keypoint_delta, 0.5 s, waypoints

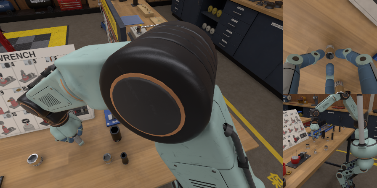R -259 524 220, -1 100 0, 94 1 34, 27, tips 0 -21 147, 19 10 147, -19 11 147. Base. Camera 565, 0 75 66, 100 0 0

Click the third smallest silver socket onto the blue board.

R501520501524500509474500491t500517493i480488489m520488489 B500500500
